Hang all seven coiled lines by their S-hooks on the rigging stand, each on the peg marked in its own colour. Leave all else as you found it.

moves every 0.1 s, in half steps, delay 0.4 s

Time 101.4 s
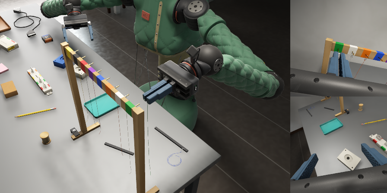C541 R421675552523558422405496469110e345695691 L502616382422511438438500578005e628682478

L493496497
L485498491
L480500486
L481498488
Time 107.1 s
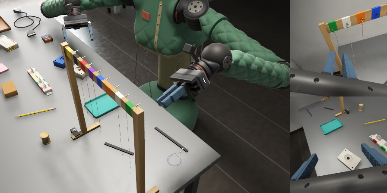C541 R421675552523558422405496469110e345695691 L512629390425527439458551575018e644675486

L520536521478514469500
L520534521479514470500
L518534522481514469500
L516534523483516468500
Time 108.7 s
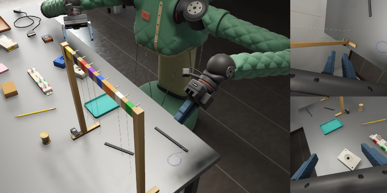C541 R421675552523558422405496469110e345695691 L527662406438557447550582529018e664663501

L515532521488524472500
L513534520488524472500
L513538520487524475500
L513536518487524475500
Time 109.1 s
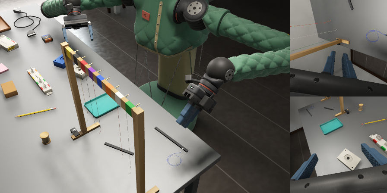C541 R421675552523558422405496469110e345695691 L530670410442564449569572511018e667661504

L513536518489524474500
L509538518490524476500
L508540516490526476500
L507538515490526476500
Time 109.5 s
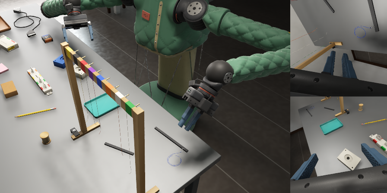C541 R421675552523558422405496469110e345695691 L533679414446570453582557491018e669659506

L506538513490526476500
L502540511491526477500
L501542509491526477500
L500540507491526477500
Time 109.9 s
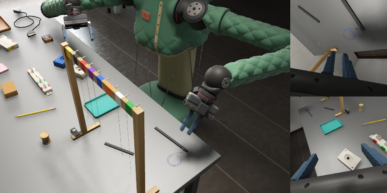C541 R421675552523558422405496469110e345695691 L535688417451575456587539471018e669658507

L499538506492526479500
L498538504492526479500
L495538503493526481500
L493536500494524483500
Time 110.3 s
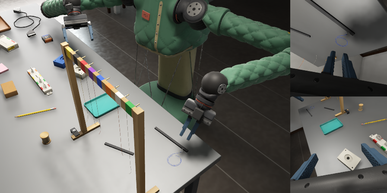C541 R421675552523558422405496469110e345695691 L536697419456580460585522452018e668660506

L493532497496518486500
L494522499498510492500
hold
hold
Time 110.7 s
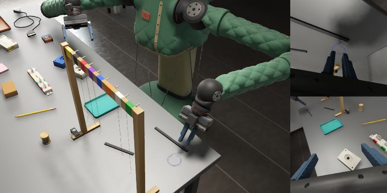C541 R421675552523558422405496469110e345695691 L535706419461584463576506435018e666663503

hold
hold
hold
L500496500
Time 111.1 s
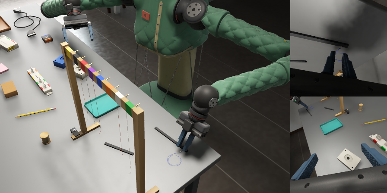C541 R421675552523558422405496469110e345695691 L534711418464586465570500429018e664666501

hold
hold
L499498503500500500497
L497508499
L495520496
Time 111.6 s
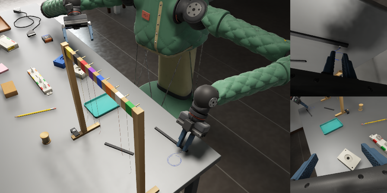C541 R421675552523558422405496469110e345695691 L534711418464586464570500429018e664666501

L496522498500498500497
L498516501
hold
L499498503
hold
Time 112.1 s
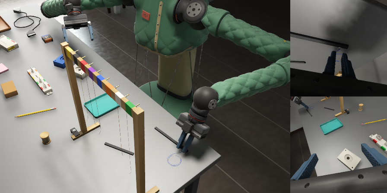C541 R421675552523558422405496469110e345695691 L534714417464586465570500429015e663668501

hold
L499498503500500500497
hold
L499498503500500500497
hold
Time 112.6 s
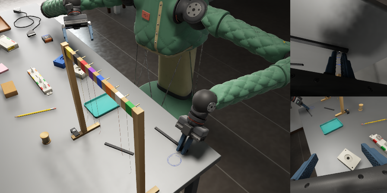C541 R421675552523558422405496469110e345695691 L534716417464586464571500429012e663668501

hold
hold
L498484501499498503500
L497462502500490504500
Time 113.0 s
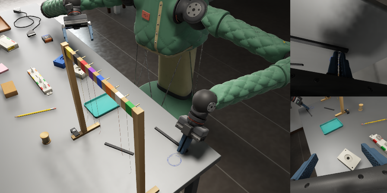C541 R421675552523558422405496469110e345695691 L534716417464586464571500429005e663668501

L498440501504482510500
L500430500506474513500
L501426497508468516500
L499426498508466516500
L500428500508466516500
L502426499507466519500
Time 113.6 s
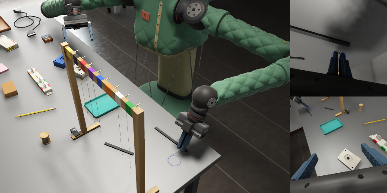C541 R421675552523558422405496469110e345695691 L533710417463585463575504435005e663667501

L502428499507468519500
L500428500509470518500e490500487
L500430500509468518500
L500428500508468521500
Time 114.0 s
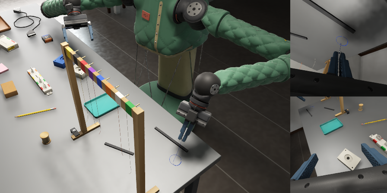C541 R421675552523558422405496469110e345695691 L533695416463583459588517455005e663666500

L499432503508470521500
L501428502508468521500
L501430502508468521500
L501430502508470521500
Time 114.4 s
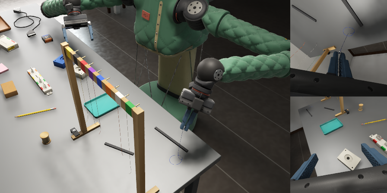C541 R421675552523558422405496469110e346695691 L534680415462581455592532479005e662664500

L499428503508470521500
L498430504508470521500
L498430504509470523500
L497430502509470523500
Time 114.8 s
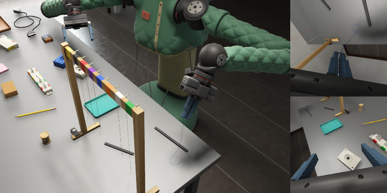C541 R421675552523558422405496469110e346695691 L534666415461578451589546502005e661665498

L492430502509470523500
L490432504507470524500
L488434503507472524500e457508468
L485434502507472524500e450504465
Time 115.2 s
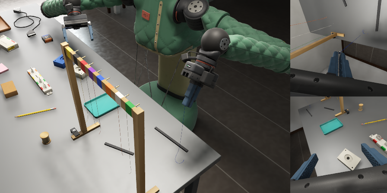C541 R421675552523558422405496469110e346695691 L534652415460575447577559524005e657666495

L476434503507472524500
L472438501507472524500
L465442500508472525500
L460448499508474525500
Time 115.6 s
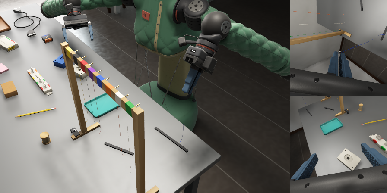C541 R421675552523558422405496469110e345695691 L532640415459572443561568542005e650668490

L451458497508474525500
L444466497508474525500
L437476497508474525500
L435488498510474527500
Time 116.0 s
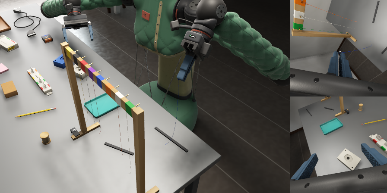C541 R421675552523558422405496469110e345695691 L526625415459568439535573558005e639669482

L432494497510474527500
L431498495510476527500
L430498496508476528500
L434500496508476528500
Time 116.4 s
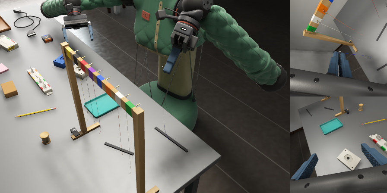C541 R421675552523558422405496469110e345695691 L515619414458565436509573568005e624670475

L435500493510476527500
L437500489508478525500
L439500486507480524500
L452502483505484520500
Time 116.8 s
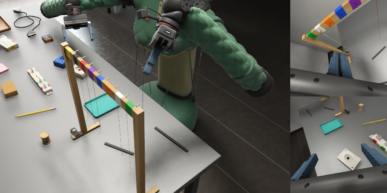C541 R421675552523558422405496469110e345695691 L500619412458561433481566572005e610673470

L471500487503490512500
L490498495
hold
hold
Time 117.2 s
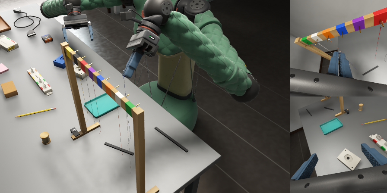C541 R421675552523558422405496469110e345695691 L486620409458558430458555572005e597676466

hold
L499496503
hold
hold
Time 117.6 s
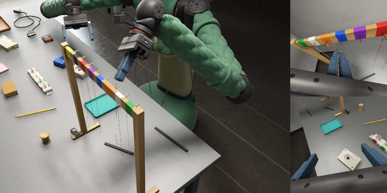C541 R421675552523558422405496469110e345695691 L482620407458556429451552570005e593677466

hold
hold
hold
hold
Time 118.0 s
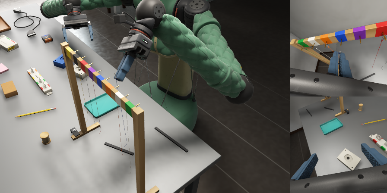C541 R421675552523558422405496469110e345695691 L482620407458556429452552570005e593677466

hold
hold
hold
hold
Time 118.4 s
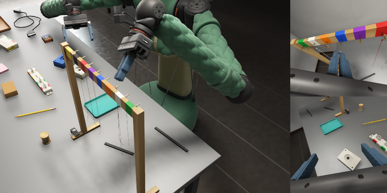C541 R421675552523558422405496469110e345695691 L482620407458556429452552570005e593677466

hold
hold
hold
hold
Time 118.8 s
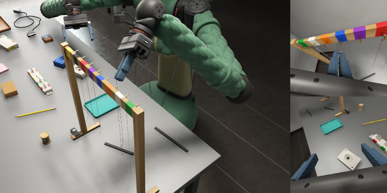C541 R421675552523558422405496469110e345695691 L482620407458556429452552570005e593677466

hold
hold
hold
hold
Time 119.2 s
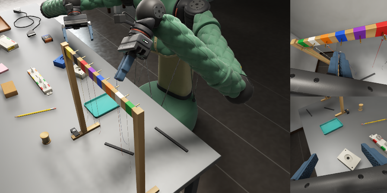C541 R421675552523558422405496469110e345695691 L482620407458556429452552570005e593677466

hold
hold
hold
hold
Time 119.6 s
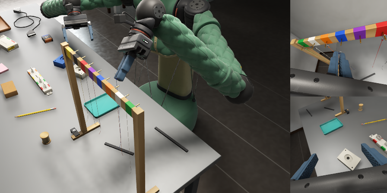C541 R421675552523558422405496469110e345695691 L482620407458556429452552570005e593677466

hold
hold
hold
hold
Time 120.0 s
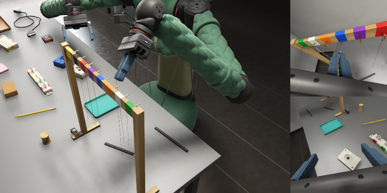C541 R421675552523558422405496469110e345695691 L482620407458556429452552570005e593677466

hold
hold
hold
hold
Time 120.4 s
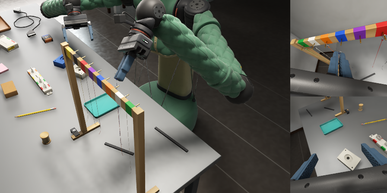C541 R421675552523558422405496469110e345695691 L482620407458556429452552570005e593677466

hold
L492496495
L484498489
L478498488
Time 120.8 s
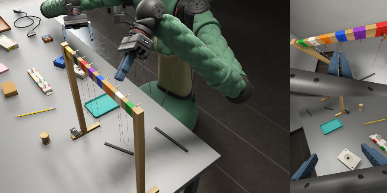C541 R421675552523558422405496469110e345695691 L482620407458556429452552570005e593677466

L480498486
L483500487
L486500492
L493500497
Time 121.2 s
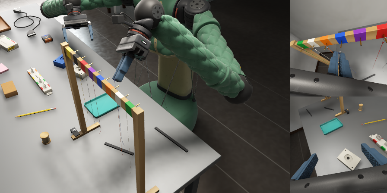C541 R421675552523558422405496469110e345695691 L481620406458557429452552570005e591677465

hold
hold
hold
hold
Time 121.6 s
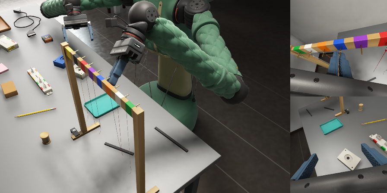C541 R421675552523558422405496469110e345695691 L477621402458557429452552570005e588676465

hold
L501496502500500500513
hold
hold
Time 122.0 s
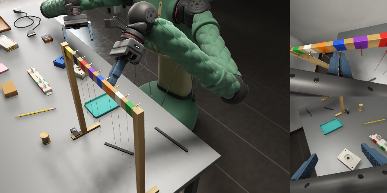C541 R421675552523558422405496469110e345695691 L477621402458556429452552570005e588676465

hold
L504496507499500503500
L519494519501500506500
L539490533502500511522
L550486540505500520500
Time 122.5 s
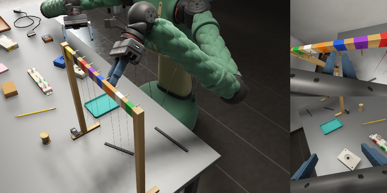C541 R421675552523558422405496469110e345695691 L477621402458557429452552570018e588676465

L551484541509500530500
L547482539511500533500
L546480537511502533500
L545476538512502535500e535538516
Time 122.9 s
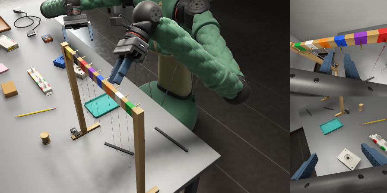C541 R421675552523558422405496469110e345695691 L480620405455555429449550571039e592678466

L544474537514502534500e533534515
L541474536514504531500e533528515
L544474537513504529500e531526516
L536478532510504524500
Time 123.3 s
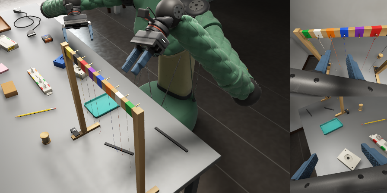C541 R421675552523558422405496469110e345695691 L491617414443548433440531574040e604683469

L525484522509504518500
L513490513506502510500
hold
hold
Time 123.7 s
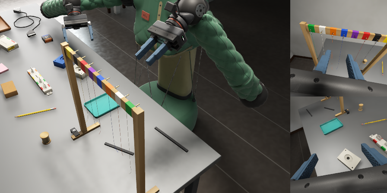C541 R421675552523558422405496469110e345695690 L500612421431540439437509577040e613689473

hold
hold
L500496504
hold
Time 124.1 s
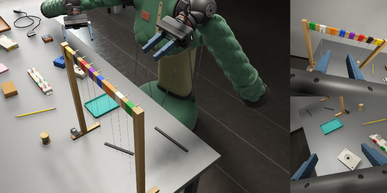C541 R421675552523558422405496469110e345695691 L504611424427536442438500578040e616692474

hold
hold
hold
hold
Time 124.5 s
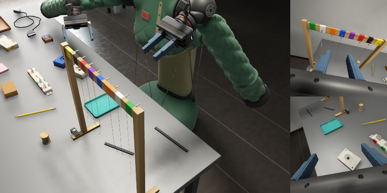C541 R421675552523558422405496469110e345695691 L504611424427536442438500578040e616692474

hold
hold
hold
hold
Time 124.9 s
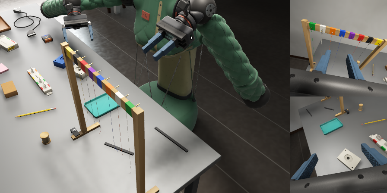C541 R421675552523558422405496469110e345695691 L504611424427536442438500578040e616692474

hold
hold
hold
hold
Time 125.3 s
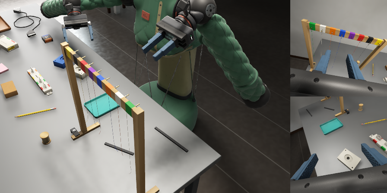C541 R421675552523558422405496469110e345695691 L504611424427536442438500578040e616692474

done
